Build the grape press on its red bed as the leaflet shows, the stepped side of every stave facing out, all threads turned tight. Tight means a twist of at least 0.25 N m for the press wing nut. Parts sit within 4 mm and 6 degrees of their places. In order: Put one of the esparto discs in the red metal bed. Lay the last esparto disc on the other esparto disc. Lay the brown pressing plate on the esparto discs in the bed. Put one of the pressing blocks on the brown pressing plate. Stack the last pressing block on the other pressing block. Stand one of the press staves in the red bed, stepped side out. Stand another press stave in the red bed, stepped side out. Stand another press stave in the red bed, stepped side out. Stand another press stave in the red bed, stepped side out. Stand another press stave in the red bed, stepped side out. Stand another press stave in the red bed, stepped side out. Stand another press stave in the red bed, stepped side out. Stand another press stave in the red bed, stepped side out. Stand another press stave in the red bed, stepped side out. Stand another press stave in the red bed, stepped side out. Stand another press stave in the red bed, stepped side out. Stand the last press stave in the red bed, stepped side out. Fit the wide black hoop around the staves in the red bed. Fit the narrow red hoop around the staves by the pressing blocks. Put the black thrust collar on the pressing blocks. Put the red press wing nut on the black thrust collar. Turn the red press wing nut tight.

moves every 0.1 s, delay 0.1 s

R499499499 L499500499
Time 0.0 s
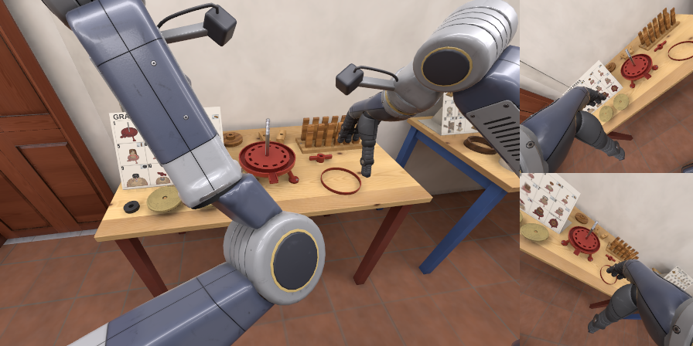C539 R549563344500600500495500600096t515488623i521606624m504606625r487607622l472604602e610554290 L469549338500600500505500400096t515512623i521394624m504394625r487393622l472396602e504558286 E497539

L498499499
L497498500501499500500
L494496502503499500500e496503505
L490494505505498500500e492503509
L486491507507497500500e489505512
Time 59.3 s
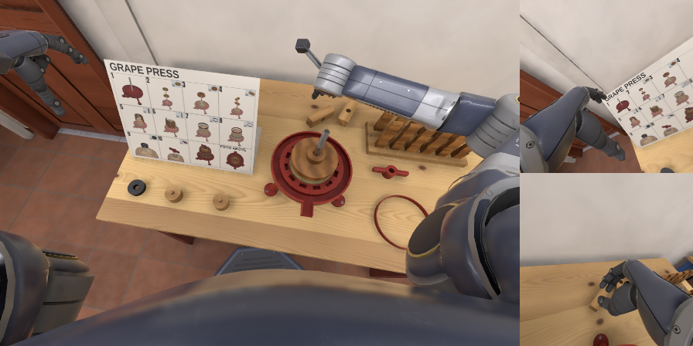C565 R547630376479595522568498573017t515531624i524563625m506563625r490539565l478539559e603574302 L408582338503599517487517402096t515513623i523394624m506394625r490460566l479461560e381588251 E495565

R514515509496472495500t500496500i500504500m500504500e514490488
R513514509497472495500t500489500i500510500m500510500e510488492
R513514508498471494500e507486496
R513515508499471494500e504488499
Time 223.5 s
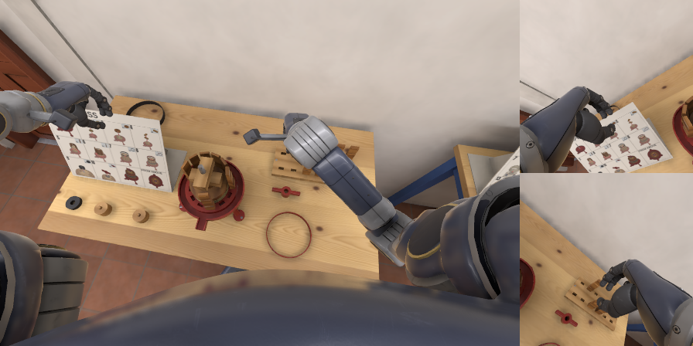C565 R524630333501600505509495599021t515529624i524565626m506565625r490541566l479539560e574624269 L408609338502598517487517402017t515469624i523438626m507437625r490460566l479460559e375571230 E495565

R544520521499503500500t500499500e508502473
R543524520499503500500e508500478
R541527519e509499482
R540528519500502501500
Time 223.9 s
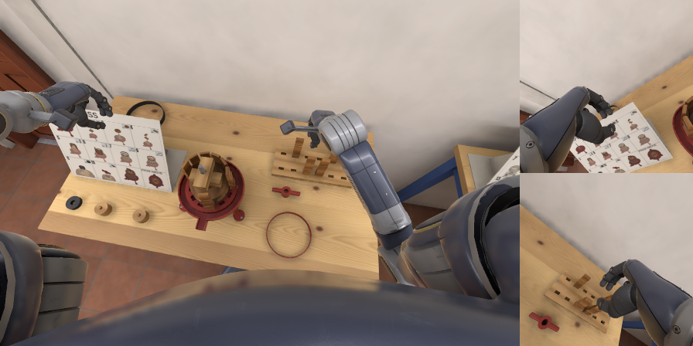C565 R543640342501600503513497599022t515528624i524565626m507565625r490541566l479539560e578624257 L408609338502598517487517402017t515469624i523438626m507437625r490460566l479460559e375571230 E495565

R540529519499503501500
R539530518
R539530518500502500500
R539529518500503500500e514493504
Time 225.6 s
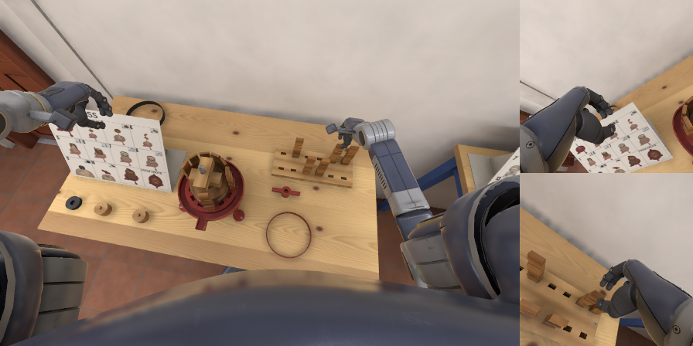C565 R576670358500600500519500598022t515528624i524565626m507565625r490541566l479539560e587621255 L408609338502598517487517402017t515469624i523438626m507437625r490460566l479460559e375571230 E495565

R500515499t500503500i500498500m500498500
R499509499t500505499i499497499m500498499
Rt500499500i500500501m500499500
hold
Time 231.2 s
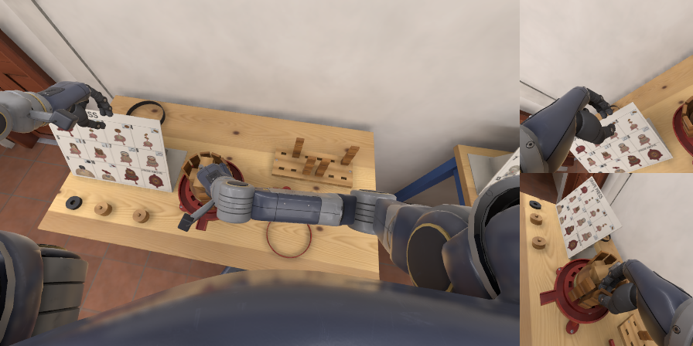C565 R469651307496600506444493583005t515536624i524555626m507556626r490543556l478542551e563622282 L408609338502598517487517402017t515469624i523438626m507437625r490460566l479460559e376571230 E495565

hold
hold
hold
R502501499501501500500
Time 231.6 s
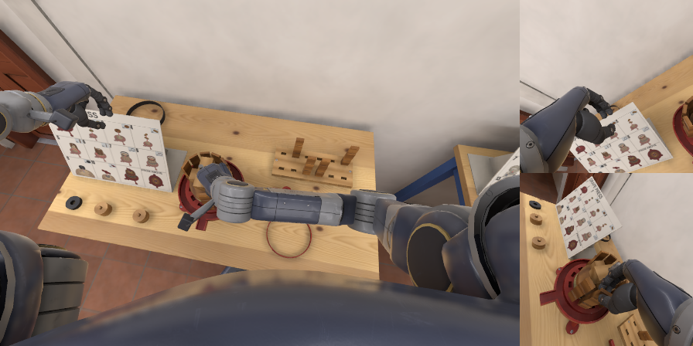C565 R469651307496600506444493583005t515536624i524555626m507556626r490543556l478542551e563622282 L408609338502598517487517402017t515469624i523438626m507437625r490460566l479460559e376571230 E495565

R503502500501503499500
R502502500
R501503499
R501505499
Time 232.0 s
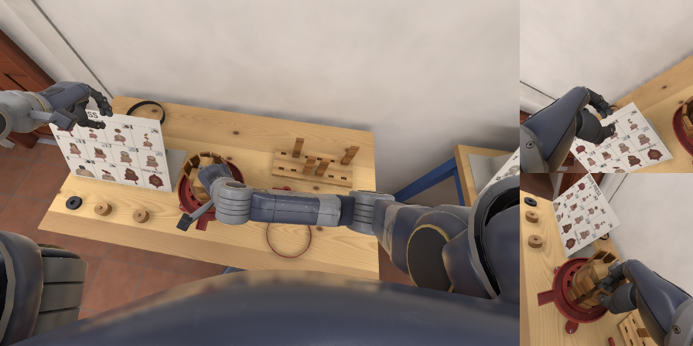C565 R469652308497600507446493584005t515536624i524555626m507556626r490543556l478542551e562622282 L408609338502598517487517402017t515469624i523438626m507437625r490460566l479460559e376571230 E495565

R501505499
R501503499
hold
hold
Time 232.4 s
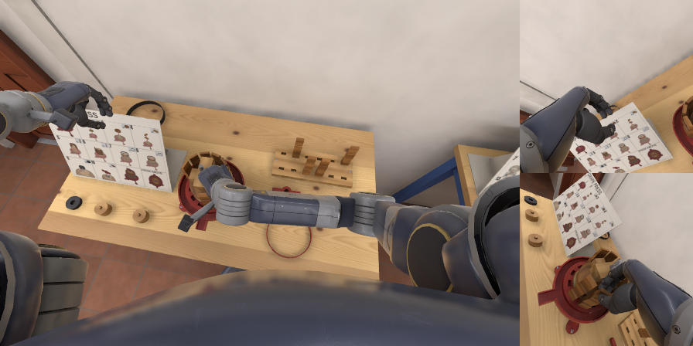C565 R469654308497600507446493584005t515536624i524555626m507556626r490543556l478542551e563622281 L408609338502598517487517402017t515469624i523438626m507437625r490460566l479460559e376571230 E495565

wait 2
R502502499
R502504498501500501500t502514495i498492497m499492496
R501503498t501505499i499497499m500497499
Rt500499500i500501500m500501500
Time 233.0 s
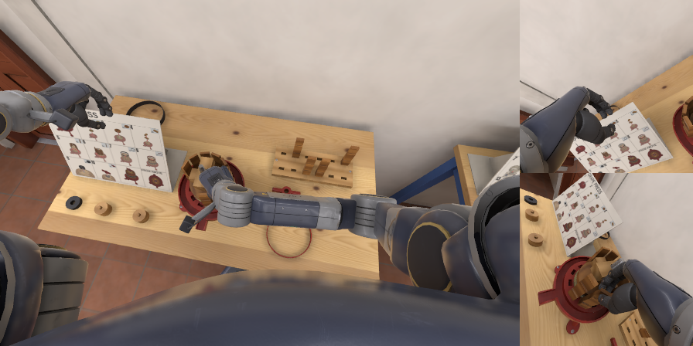C565 R469655307496600507446492584005t515536624i524556626m506556626r490543556l478542551e563622280 L408609338502598517487517402017t515469624i523438626m507437625r490460566l479460559e376571230 E495565

Rt500498500i500502500m500502500
Rt500497500i500503500m500504500
Rt500497500i500504500m500504500
Rt500497500i500505500m500505500r500500503l500498504
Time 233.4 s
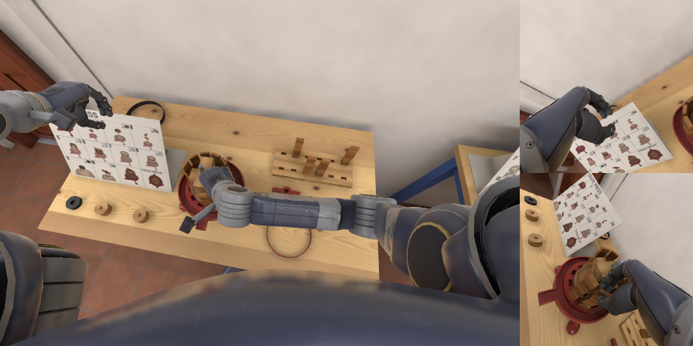C565 R469655307496600507446492584012t515533625i524558626m507559626r490543556l478542551e563623280 L408609338502598517487517402017t515469624i523438626m507437625r490460566l479460559e376571230 E495565

Rt500499500r500499504l500499503
Rm500501500r500498507l501498506
Rl501499504
R502497499r500500503l500500503
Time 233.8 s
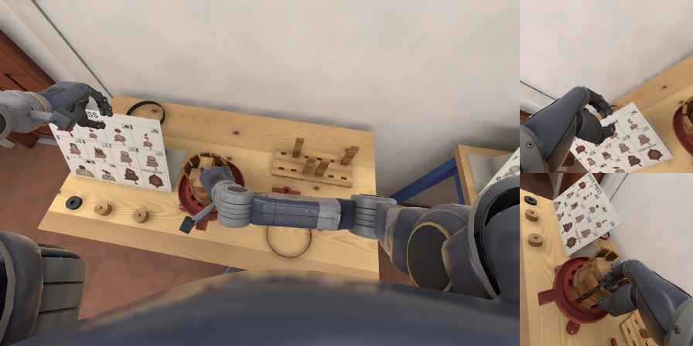C565 R469655307496600507446492584017t515531625i524563626m507563626r490541562l479539556e563623280 L408609338502598517487517402017t515469624i523438626m507437625r490460566l479460559e376571230 E495565

R503484498r500500502l500500502
R506472498r500500502e497496509
R520478504499503500500e509498502
R536491513499507500500r500499501e525500491
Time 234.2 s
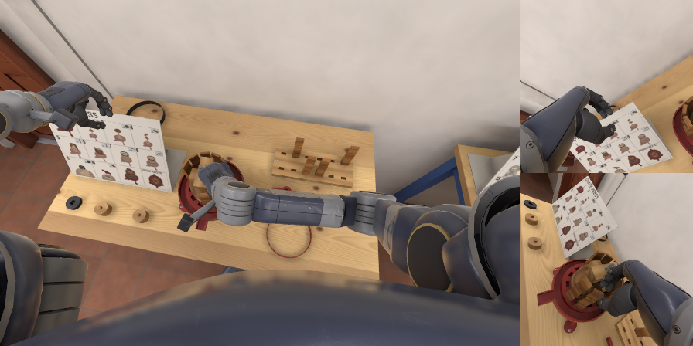C565 R471648307496600507447492584017t515531625i524563626m507563626r490541565l478539559e563622282 L408609338502598517487517402017t515469624i523438626m507437625r490460566l479460559e376571230 E495565

R546500518499508500500l500500501e535497487
R548505519499508500500e539492491
R548508519499509499500e540487494
R548509520499509499500t500499500i500501500m500501500e539484495
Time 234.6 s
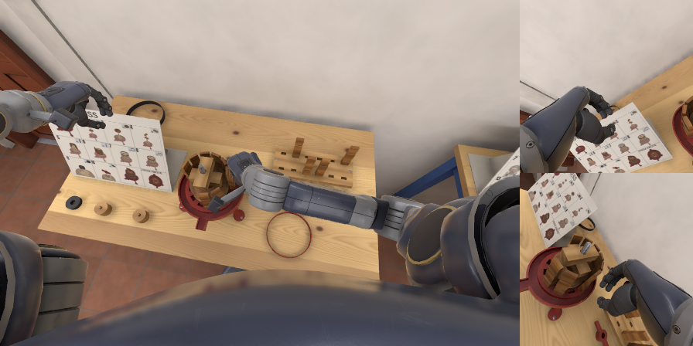C565 R490648315497600506458493590017t515531625i524563626m507563626r490540566l478539560e577620277 L408608338502598517487517402017t515469624i523438626m507437625r490460566l479460559e375571230 E495565

R547508519499509500500
R547508519499509500500
R548508519499509499500
R548508520499508499500
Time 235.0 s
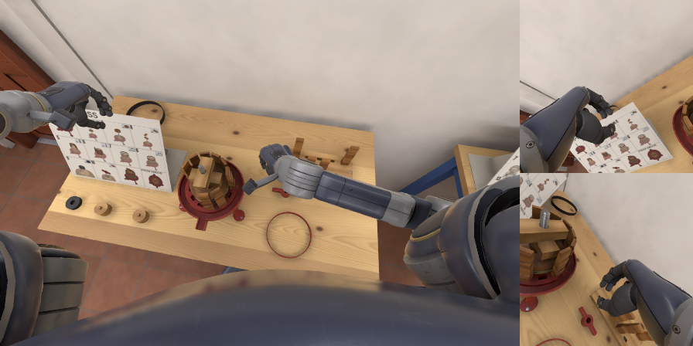C565 R511652324498600505470494595019t515530625i524564626m507564626r490540566l478539560e594612273 L408609338502598517487517402017t515469624i523438626m507437625r490460566l479460559e376571230 E495565

R548507520499508500500
R548508519499509500500t500499500m500501500
R547508519499509500500
R547508520499509499500
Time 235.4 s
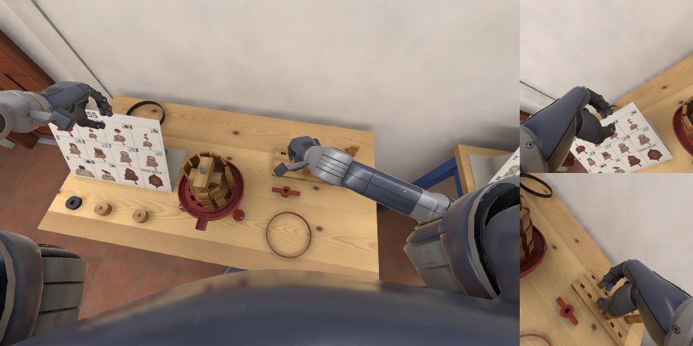C565 R532656333499600504483496599020t515529625i524564626m507564626r490540566l478539560e606605266 L408608338502598517487517402017t515469624i523438626m507437625r490460566l479460559e375571230 E495565

R547507520499509499500e515485491
R547507520499509500500i500501500e513485493
R547508520499508500500e511487493
R547508519500508500500e509488495
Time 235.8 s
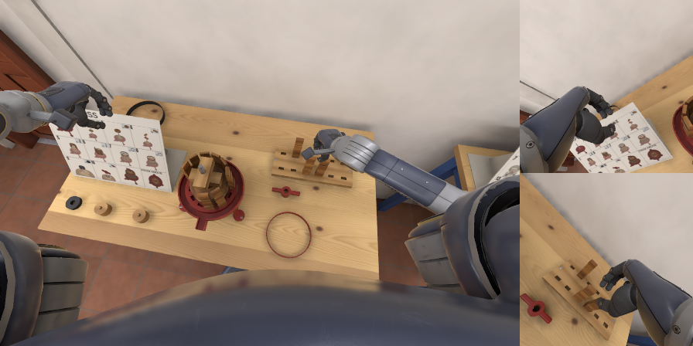C565 R553659342499600502497498600020t515529625i524564626m507565626r490540566l478539560e612598262 L408609338502598517487517402017t515469624i523438626m507437625r490460566l479460559e375571230 E495565

R548507519500509500500
R547507519499509500500t500499500
R547508519499509500500
R545508519500508499500e504492506
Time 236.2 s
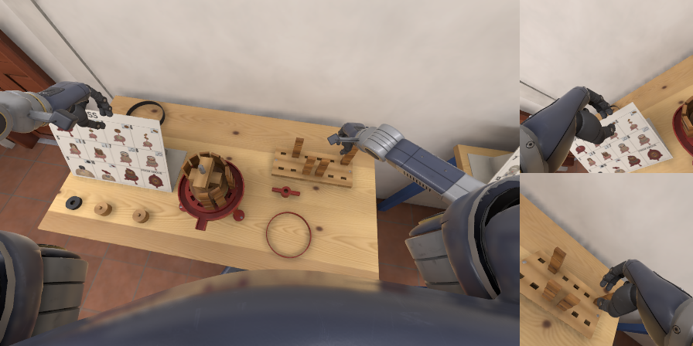C565 R574663350499600501510500600021t515529625i524565626m507565626r490540566l478539560e616593260 L408609338502598517487517402017t515469624i523438626m507437625r490460566l479460559e375571230 E495565

R535511515500506499500e502495507
R524513510500505500500e498501506
R512509504
hold
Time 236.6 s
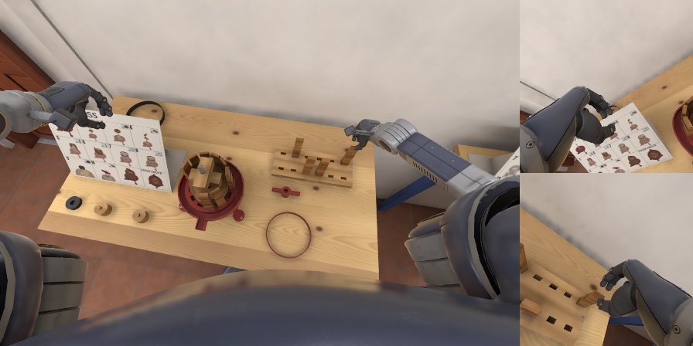C565 R588668356500600500519500598022t515528625i524565626m507565626r490540566l478539560e616591263 L408609338502598517487517402017t515469624i523438626m507437625r490460566l479460559e375571230 E495565

hold
hold
hold
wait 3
R499500499
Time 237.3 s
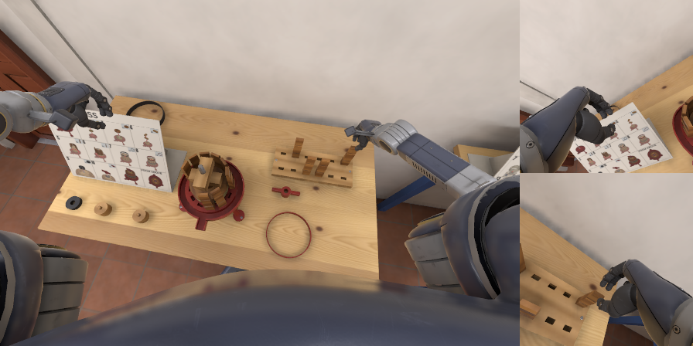C565 R588669356500600500519500598022t515528625i524565626m507565626r490540566l478539560e616592263 L408609338502598517487517402017t515469624i523438626m507437625r490460566l479460559e375571230 E495565

hold
hold
hold
R500507499
R499515499t500501500i500499500m500499500
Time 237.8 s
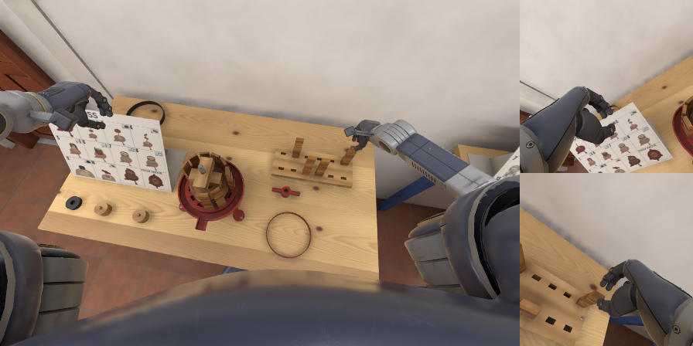C565 R588669356500600500519500598022t515528625i524565626m507565626r490540566l478539560e616592263 L408609338502598517487517402017t515469624i523438626m507437625r490460566l479460559e375571230 E495565

R499517499t501506499i500497499m500497499l501500499
R500515499t500503500i500498500m500498500l501500500
R500509499t501505499i500497499m500497499l500500499
Rt500499500i500499500m499500500l500500501
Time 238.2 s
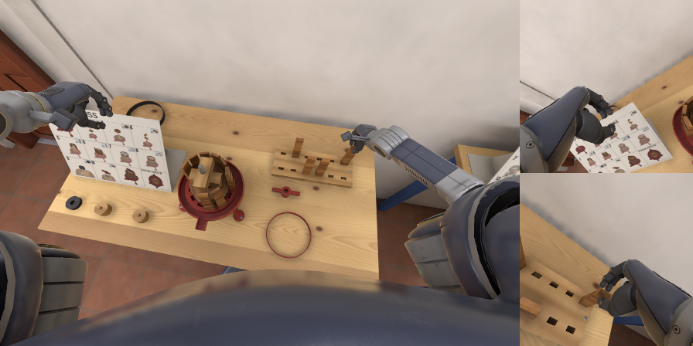C565 R587676356500600500519500598016t515532624i524562625m507562625r490540566l479539559e613596263 L408609338502598517487517402017t515469624i523438626m507437625r490460566l479460559e375571230 E495565

Rt500499500i500501500
Rt500502500i500497500m500496500
Rt500504500i500496500
Ri500496500m500495500l500500499
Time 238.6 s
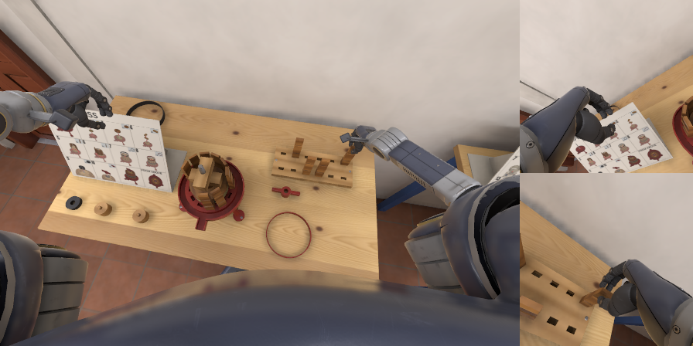C565 R587676356500600500519500598012t515533624i524560625m506560625r490540566l479539560e613596263 L408609338502598517487517402017t515469624i523438626m507437625r490460566l479460559e375571230 E495565

Rt500503500i500496500m500495500
Rt500499500i500496500m500500499
Rt499500500i500499500m500499500
Rt501509498i499498499m500496499r500500499
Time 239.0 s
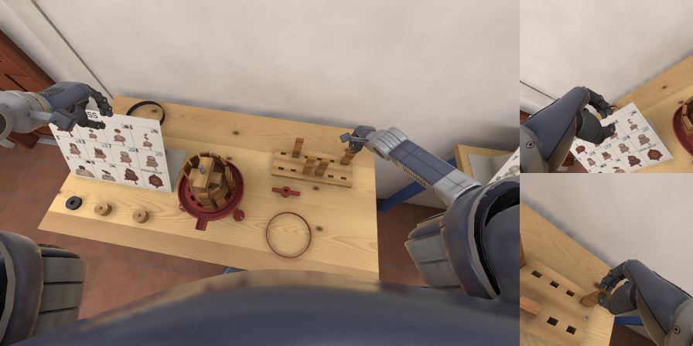C565 R587676356500600500519500598009t515533625i524556626m506557625r490540566l479539559e613596263 L408609338502598517487517402017t515469624i523438626m507437625r490460566l479460559e375571230 E495565

Rt502517495i499495498m500492497r500500497l501500497
Rt502521492i498492497m499490495
Rt502519493r500500497
Rt502519493i498490496m499489495r500500497l501500498
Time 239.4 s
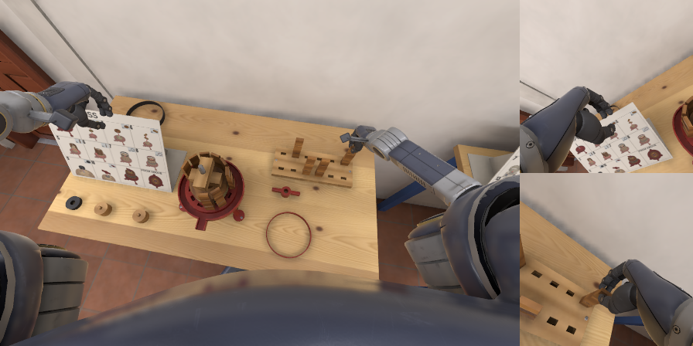C565 R587676356500600500519500598005t515537624i523557625m506556625r490540563l479539557e613596263 L408609338502598517487517402017t515469624i523438626m507437625r490460566l479460559e375571230 E495565

Rl500500498
Rr500500497l500500498
R500497499l500500498
R500486499r500501497l500501498
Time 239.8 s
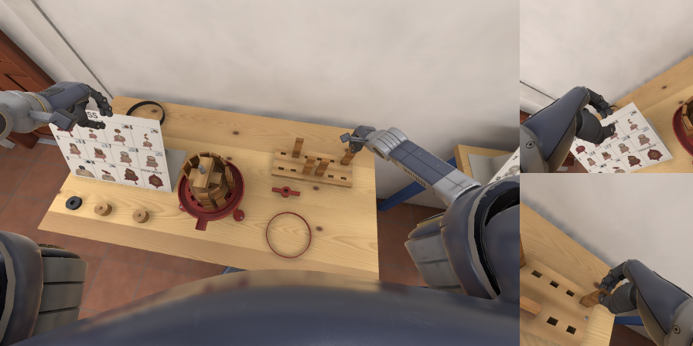C565 R587676356500600500519500598005t515536624i524556625m507556625r490540560l479539554e613596263 L408609338502598517487517402017t515469624i523438626m507437625r490460566l479460559e375571230 E495565

R500472499e510484501
R500462499e513478501
R500457498r499501499l500501499e513476501
R500452499e513474501
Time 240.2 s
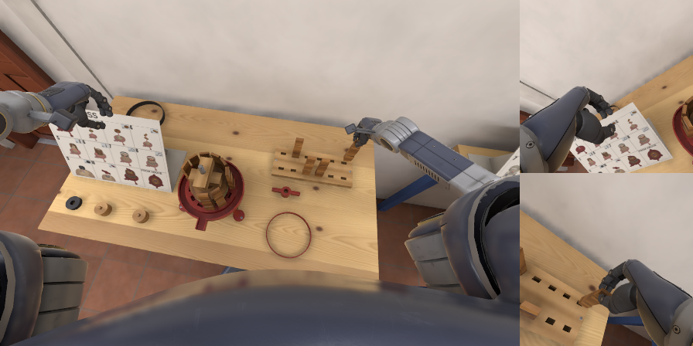C565 R587663356500600500519500598005t515536624i524556625m507556625r490541557l479540553e617590263 L408609338502598517487517402017t515469624i523438626m507437625r490460566l479460559e375571230 E495565

R498450498500499500500e512473502
R490452495500496500500r500501499l500501499e510474502
R479458490500493500500e508476502
R467471485500489500500
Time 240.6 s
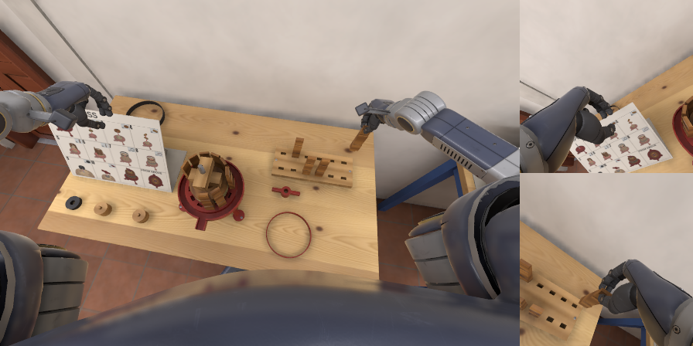C565 R584642355500600501515499599005t515536624i524556625m507556625r490542556l478542551e622579262 L408608338502598517487517402017t515469624i523438626m507437625r490460566l479460559e375571230 E495565

R458485482500485500500
R453496480500484500500
R452502479500484500500e497503511
R453504479500483500500e496503513
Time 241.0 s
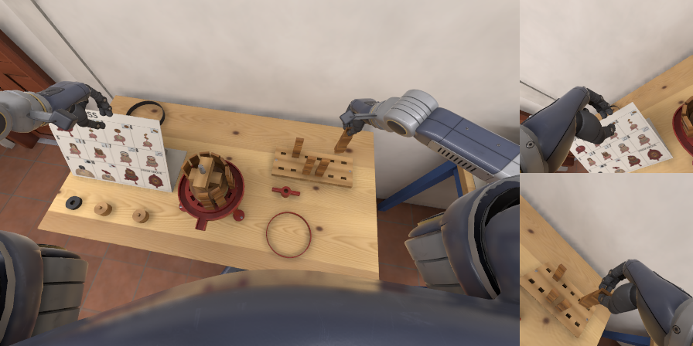C565 R565637347500600501493499600005t515536624i524556625m507556626r490542556l478542551e623576264 L408608338502598517487517402017t515469624i523438626m507437625r490460566l479460559e375571230 E495565

R453504479500483501500e494506515
R453505479500483501500e493508517
R453505479500484500500e491509521
R453504479501484500500e488510523
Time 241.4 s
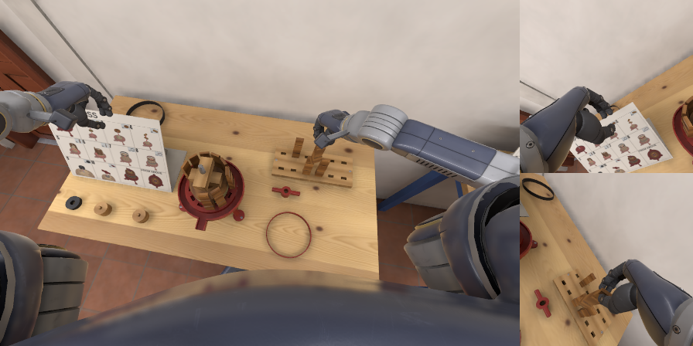C565 R544639339500600501467499595005t515536624i524556625m507556626r490542556l478542551e620578270 L408608338502598517487517402017t515469624i523438626m507437625r490460566l479460559e375571230 E495565

R453504479501483501500
R453504479500483501500
R453504479500484501500
R453504479500484501500e477510530
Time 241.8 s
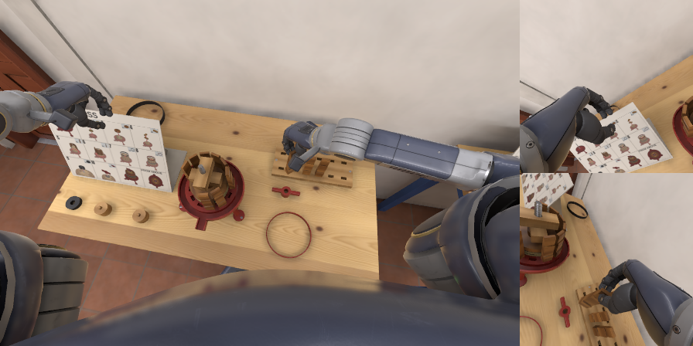C565 R523641330499600502445498583005t515536624i524556625m507556626r490542556l478542551e614583281 L408608338502598517487517402017t515469624i523438626m507437625r490460566l479460559e375571230 E495565

R454505479500484500500e474508532
R454505479501484500500e471509530
R453504479501483501500
R453503479500483501500
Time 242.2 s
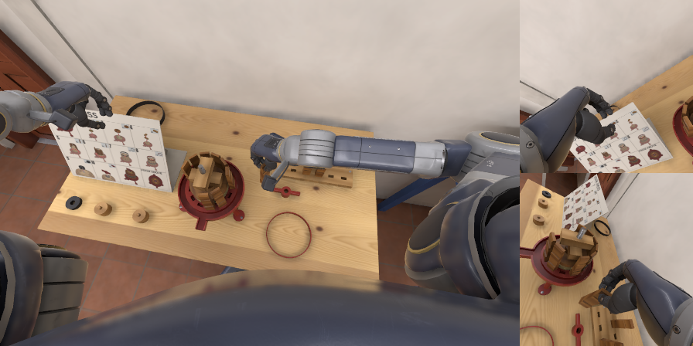C565 R502643321499600502426498567005t515536624i524556625m507556625r490542556l478542551e603588295 L408609338502598517487517402017t515469624i523438626m507437625r490460566l479460559e375571230 E495565

R454504480500484501500
R457507483500486501500
R461510488500489501500e463505519
R469513497501493501500e470504513
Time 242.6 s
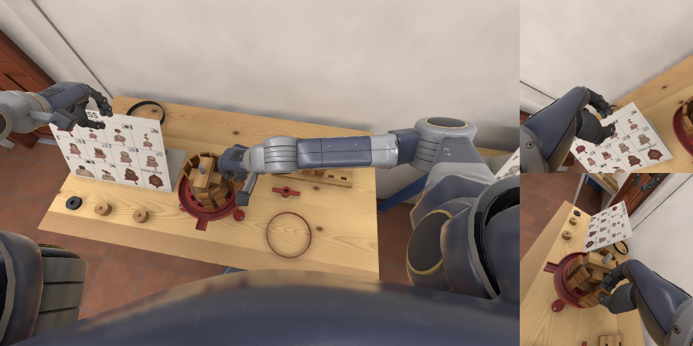C565 R482646314498600501412498548005t515536624i524556625m507556626r490542556l478542551e587591306 L408609338502598517487517402017t515469624i523438626m507437625r490460566l479460559e376571230 E495565

R479514504t501519493i498491497m499489494r500501500
R491509504
hold
hold
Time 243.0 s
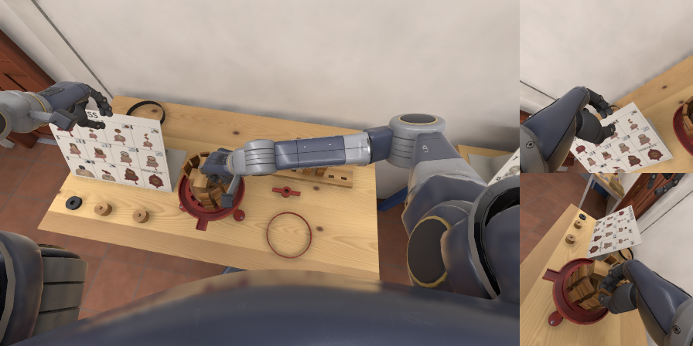C565 R474651315498600502410497544005t515536624i523556625m507556625r490543556l478542551e577593309 L408609338502598517487517402017t515469624i523438626m507437625r490460566l479460559e376571230 E495565

hold
hold
hold
R502500499499497500500
